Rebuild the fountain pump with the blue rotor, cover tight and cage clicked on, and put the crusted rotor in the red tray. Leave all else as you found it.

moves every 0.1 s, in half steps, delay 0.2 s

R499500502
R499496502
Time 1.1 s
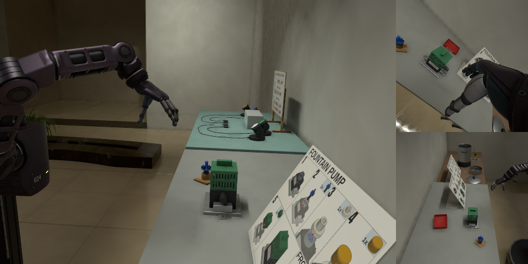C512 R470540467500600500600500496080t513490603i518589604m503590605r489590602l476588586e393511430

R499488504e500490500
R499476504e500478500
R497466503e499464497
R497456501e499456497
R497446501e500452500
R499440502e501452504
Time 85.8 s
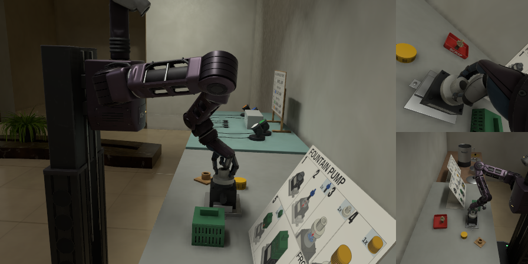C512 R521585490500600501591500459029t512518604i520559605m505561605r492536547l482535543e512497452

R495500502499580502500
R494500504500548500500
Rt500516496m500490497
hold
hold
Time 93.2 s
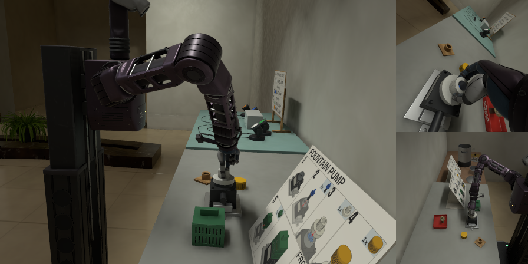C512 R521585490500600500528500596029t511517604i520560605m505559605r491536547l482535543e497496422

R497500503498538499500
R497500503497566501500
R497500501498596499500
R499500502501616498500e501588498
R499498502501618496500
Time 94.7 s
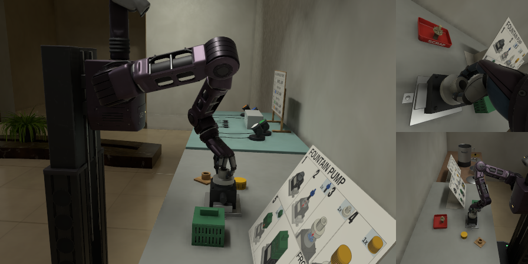C512 R521585490500600501565500424029t513518604i520561605m505560605r491536547l482535543e512493462

hold
R501498504500506500500
hold
Rt502521494
Rt501512498i499493499m500494499
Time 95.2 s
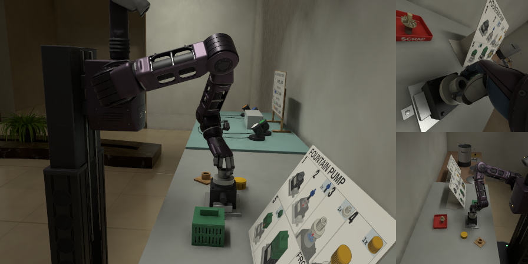C512 R521585490500600501546501411029t514518604i520561605m505560605r491536547l482535543e512492466

R501500504t500501500i500499500m500499500
Rt501498500i500502500m500502500
Rt501496500i500504500m500504500
R499500504498492499500t501491500i500509500m500509500r500500501l500500501
R499500504498478499500t500492500m500509500r500499503l500498502
R497500501498452499500t499495500i500504500m500505500l500499502
R499500502500418500500t499499500r500498505l501499504
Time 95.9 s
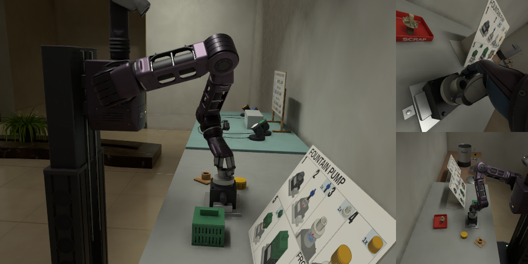C512 R521585490501600500551500414046t514510605i520569606m505569605r491536548l481535544e512492466

R497498501499392502500r500500504e493498434
R497498501500382500500m501499500r500500503l500500503e490512401
R498500499500380500500r500500502e481520377
R498500499500380500500r500500502l500500501e465530357
R498498499500380500500e446542344
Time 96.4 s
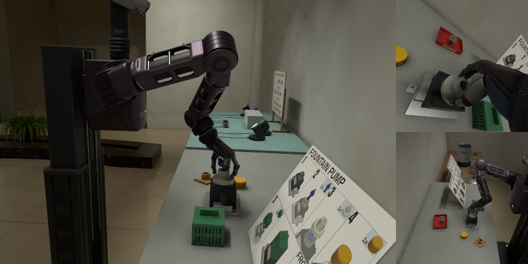C512 R521586490500600500598500480048t513509605i520570605m505570605r491534553l481534548e510492450

R498498499501380498500r500500501e434544355
R501498498501378498500e434530384
R500500500500378500500r500499501l500500501e452504431
R501498503502394501500e479478482
R503496503503428499500e496472507
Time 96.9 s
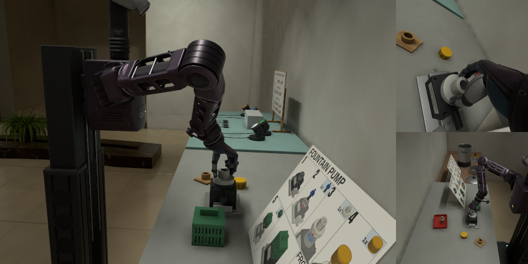C512 R521586490499600499570501571048t513509605i520570605m506569605r491534555l482534549e498499422

R501498503503458499500l501499500e501482509
R499500502500472500500e502494505
R500500500500474500500e501498503
R500498500500476500500e501502503
R501498503500474500500e498512493
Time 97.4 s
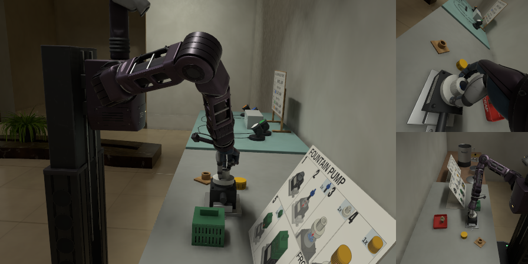C512 R521585490500600500535500594048t513509605i520570605m506569605r491533556l482533550e498495423

R501498504500474500500
R499500504500472500500
R497500501500464500500
R497500501498440499500e491590471
R497500501500414500500
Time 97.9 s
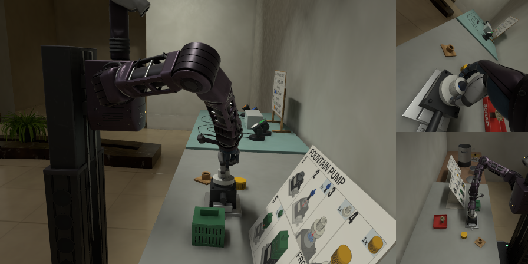C512 R521585490500600500512500599048t513509605i520570605m506569605r491533556l482533550e496504418

R498500499500394500500
R499500502500382500500
R499500504500378500500
R499500504500378500500e560490589
R499498504498378499500
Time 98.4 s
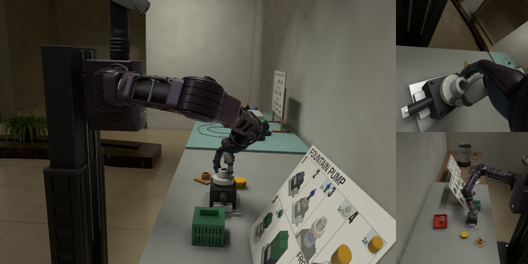C512 R521585490500600500434500575048t513509605i520570605m506569605r491533556l482533550e502519424

R501498503497380497500
R499500502496398499500e539428607
R500498500496418499500e529424595
R501496498496452499500e513448560
R498498499498478499500
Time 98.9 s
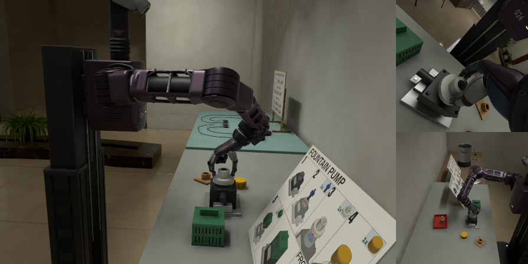C512 R521585490500600501400500496048t513509605i520570605m506569605r491533556l482533550e513508448

hold
hold
hold
Rt500505500i500495500m500495500
hold
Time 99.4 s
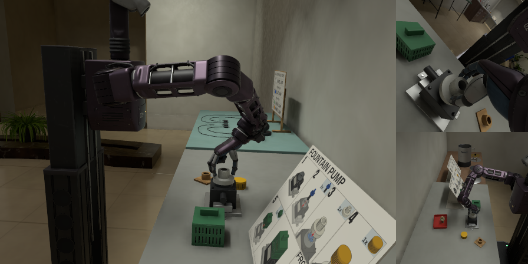C512 R521585490500600500401500487048t513509605i520570605m506569605r491533556l482533550e513506450

Rt500505500i500495500m500495500
Rt500504500i500495500m500495500
Rt500504500i500495500m500495500
Rt500504500i500494500m500495500
Rt499504500i500499500m500499500
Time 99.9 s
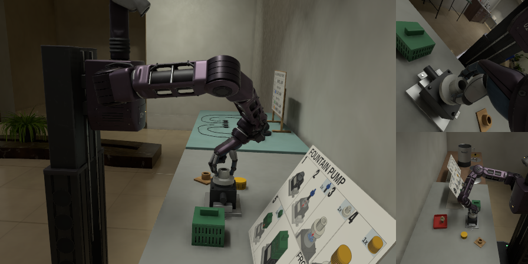C512 R521585490500600500401500487034t513515605i520562606m506562605r491533556l482533550e513506450

R499500502t500504499i500497499m500498499
Rt501512497i499494498m499494498r500500498l500500499
Rt501519495i499489498m499490497l500500498
R499500502500508500500t502520495i499489498m499489497r500500497l501500498
R497498501500522500500t502520495i499488498l501500498
R497498501500548500500r500500498l501500498e491498470
R497500501501580498500r500500498l500500498
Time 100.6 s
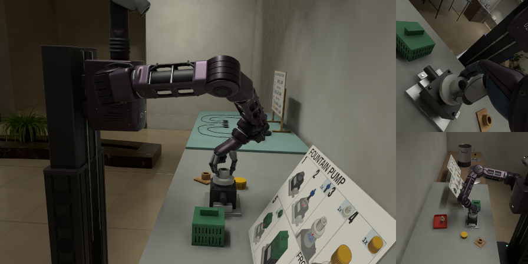C512 R521585490500600500401500490029t513518604i520560605m505560605r491533553l482533548e513507449

R499500502501606498500t502521494i498489497r500500498l500500498e470512416
R497500501500618500500e455534391
R499500502502622501500r500500498l500501498
R499500502502622501500e444520405
R499500502500618500500
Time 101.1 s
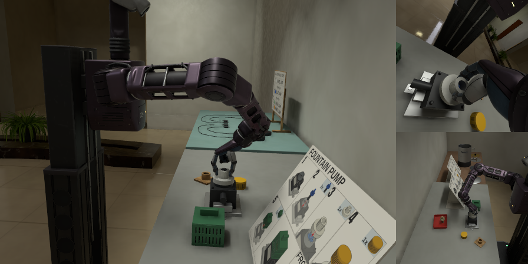C512 R521585490500600500420500560029t512518604i520560605m504559605r492533551l482533545e505510430

R499500502500616500500r500501499l500501499e451484439
R499500502501602498500
R497498503503572499500
R499498504502544501500
R499500504500530500500t504521494m501490496r500501499
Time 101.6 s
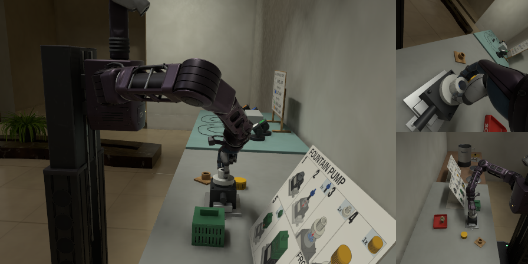C512 R521585490501600500500500600029t512518604i520560605m504559605r492534549l482535543e496505418

R499500504500526500500e510448531
R497500503498526499500e507460523
R495500502499526502500
R495500502499526502500
R497500503500526500500
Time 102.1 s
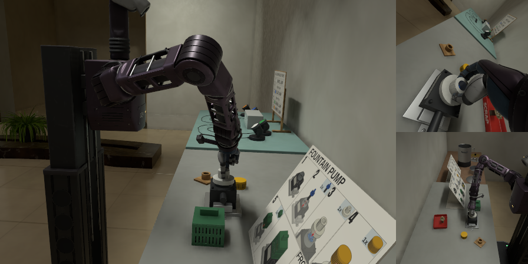C512 R521585490500600500525500597029t512517604i520559605m506559605r492535548l482535543e498496423

R497500503500534500500
R495500502498560499500
R497500501498590499500
R499500502501612498500t508522495r500501499
R499498502501618498500e523568525
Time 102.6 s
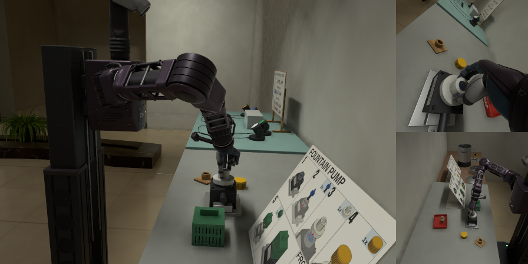C512 R521585490499600499556501583029t510517604i520559605m506560605r492535548l482535543e492514413

R497498501501610498500e544534549
R496500505501596498500e561498570
R495500509500582500500
R496500507499588502500e586366655
R499498504497600501500e575344687
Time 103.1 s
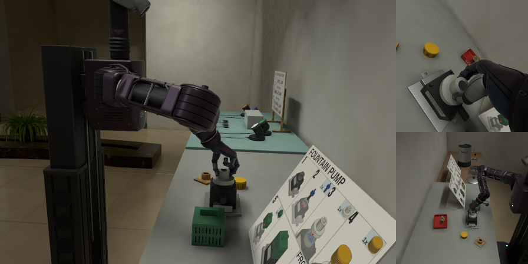C512 R521586490500600501599500512029t512518605i520560605m506560605r492536547l482535543e502519424

R499498502496612499500t509519494i498488497m499487496e548378686
R499498502496618499500e521440641
R497498501498608499500e508462611
R497498501497592501500t512520494e502472581
R497498503497560501500
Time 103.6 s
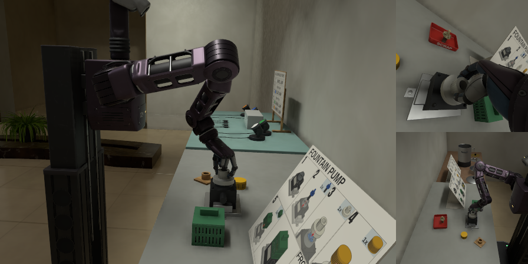C512 R521586490500600501574501433029t508519604i520560605m505561605r492536547l482535543e512494460

Rt516520494
hold
R499498504499504502500i496488497
hold
hold
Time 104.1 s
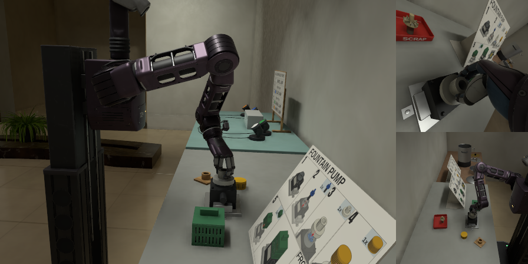C512 R521586490500600500548500412027t506520603i522560605m505560605r492536547l482535543e512493466

R499496504t512514497i498491498m500492498
Rt504504500i499497500m500498500
R499494504t500499500i500501500m500501500
R500490506t501497500i500503500m500503500
R500472506498500499500t501494500i500505500m500505500e489468509
R502454511498494499500t505481500i500518499m500518499r500498502l500499503e479444518
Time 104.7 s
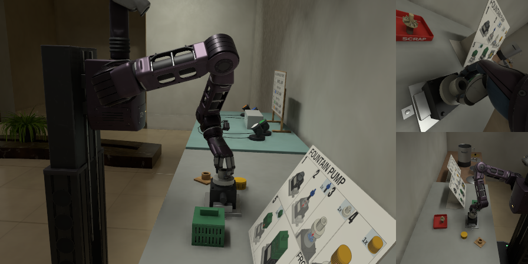C512 R521585490500600501547501412032t505518603i521562605m505563606r492536547l482535543e512492466

R514450534500476500500t505480501i499519500m500523499r500499505e478446526
R526462560500458500500t505486500m500514499r500499504l501498503
R536484574500444500500t503494500i499505500m500503500l501499504
R538500579500438500500t502499500i499500500r500500502
R538508579500438500500e509526516
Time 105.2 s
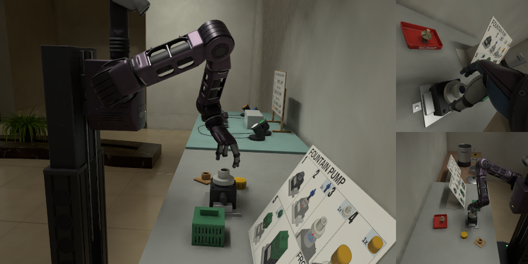C512 R526576499500600500567500425072t511498604i521582605m505583605r492534551l482533547e509483472

R537510578500438500500t501500500r500500502e513532506
R537510578501438498500r500500502l500500501e517544500
R537512578501438498500e516540495
R534520573501438498500r500500502e518552489
R532534568500438500500e520568484
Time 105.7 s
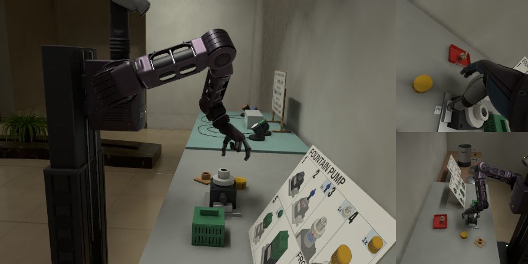C512 R535579518500600500595500468071t512497604i520581605m505581605r492534554l482533550e512491474

R526558553500440500500e522594472
R520578539503442499500e519614462
R510580520503454499500e512608460
R502564505503470499500
R498540499501484498500e500558477
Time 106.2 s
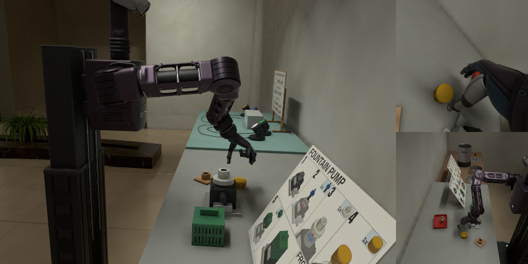C512 R541592530500600500599500515071t512497604i520581605m505581605r492534556l482533550e516512468

R496522499e498542480
hold
hold
hold
R496516501e498522493
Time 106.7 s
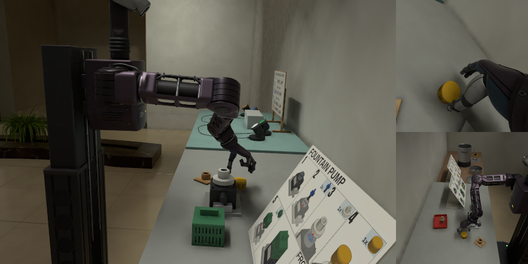C512 R541598529500600500598500522071t512497604i520581605m505581605r492534556l482533550e516520465

R494534500e495548490
R494546498
R498542499e492552493
R497538501500500500500e492544493
R497530501e492538493
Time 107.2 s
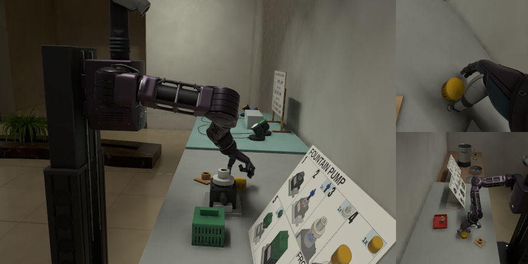C512 R540605529500600500598500522071t512497604i520581605m505581605r492534556l482533550e515529463

R497518501
hold
R499502502
hold
hold
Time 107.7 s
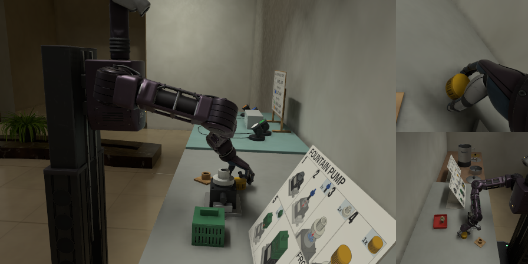C512 R540609529500600500598500522071t512497604i520581605m505581605r492534556l482533550e514534463

hold
Rt500506500i500496500m501495500
hold
Rt500506500i500496500m500495500
Rt500506500i500496500m500495500
Rt500506500i500496500m500495500
Rt500506500i500496500m500495500
Rt500505500i500496500m500495500
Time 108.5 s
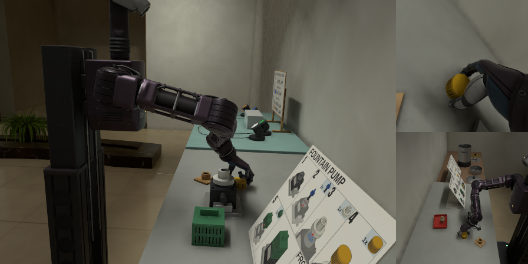C512 R540609529500600500598500522057t512505604i520575605m505574605r492534556l482533550e514534463

Rt500505500i500495500m500495500
Rt500499500i500495500m500500499
Ri500495500
Rt500504500i500499500m500498500
Rt501511500i500499500m500495500r500500498l500500499
Rt501516499i500497500m500493500l500500498
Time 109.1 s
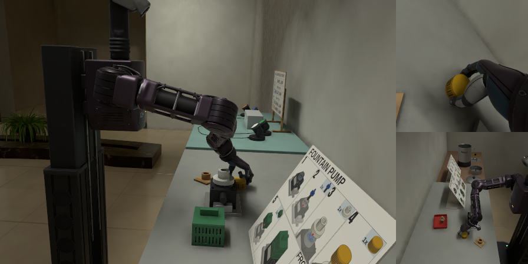C512 R540609529500600500598500522050t512507604i520569606m505571605r492534556l482533550e514534463

Rt501514499i499495500m500494499r500500497l501500498
R497486501i499494500m500492499l501500498
R497462501r500500498l501500498
R500434500r500500498l500500498
R499414502e508442488
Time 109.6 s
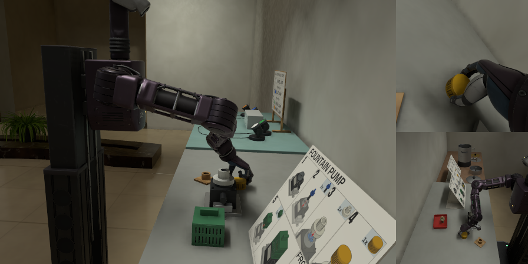C512 R540608529500600500598500522047t513510605i520570606m505570605r492534553l483533547e514533462

R497406501r500500498l500500498e507434486
R497402503e505430491
R494402494500496500500r499500498l500501498e501432477
R488398479500490500500e493426459
R476418454500480500500
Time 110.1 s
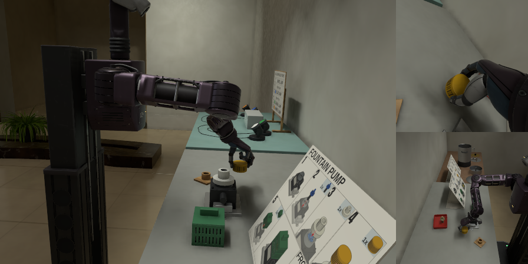C512 R540587529500600500598499522047t513510605i520569606m505570605r492534550l483533545e515517459

R462452426499466502500r500501499l500501499
R452482405499456502500
R447500395499452502500e442486368
R446506393498452499500e430486372
R445508394498452499500t500512498r500501499l500501500
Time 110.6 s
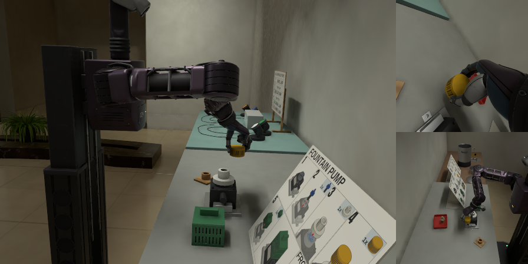C512 R533573514500600501590500544047t513510605i520569606m505570605r492535548l482534543e508508435

R451508409500458500500
R460508431499466502500
R475504455499478502500
R488502479499488502500
hold
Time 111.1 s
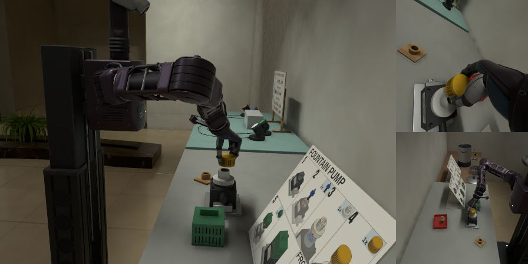C512 R522575492501600501570499572047t513510604i520569606m505570605r492536547l482535543e492506413

R498502499
hold
hold
hold
R499508502
R499516504
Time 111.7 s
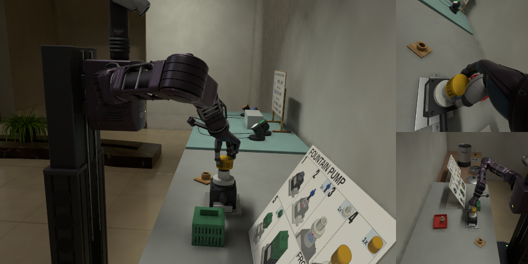C512 R521575490500600501567500574047t513510604i520569606m505570605r492536547l482535543e490506412

R499520504
R499520502
R499524502
R499526502
R499528502
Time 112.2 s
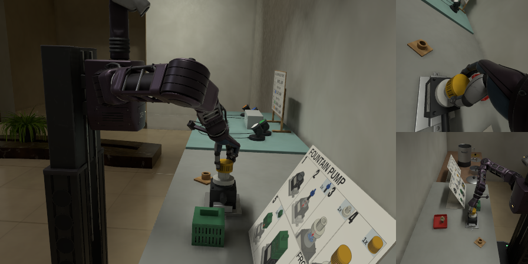C512 R521579490500600500567500574047t513510604i520569606m505570605r492536547l482535543e491510412

R499526502
R497518501
hold
hold
hold
